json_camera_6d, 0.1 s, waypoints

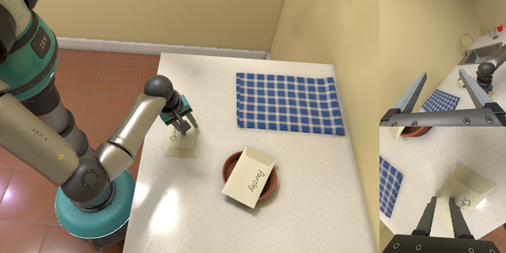R -3 4 972, 31 40 86, -86 50 8, 30. L -49 -363 773, 64 67 -36, -72 69 0, 80. Camera 829, 1 -56 -83
{"right": {"position": [-0.003, 0.004, 0.972], "rotation": [0.400, 0.765, -0.505, -0.862, 0.501, 0.077], "gripper": 0.030}, "left": {"position": [-0.049, -0.363, 0.773], "rotation": [-0.248, -0.266, -0.931, -0.724, 0.690, -0.004], "gripper": 0.080}}

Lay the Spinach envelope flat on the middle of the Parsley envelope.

{"right": {"position": [-0.006, 0.012, 0.973], "rotation": [0.400, 0.761, -0.511, -0.862, 0.501, 0.071], "gripper": 0.031}, "left": {"position": [-0.049, -0.363, 0.773], "rotation": [-0.248, -0.266, -0.932, -0.724, 0.690, -0.004], "gripper": 0.080}}
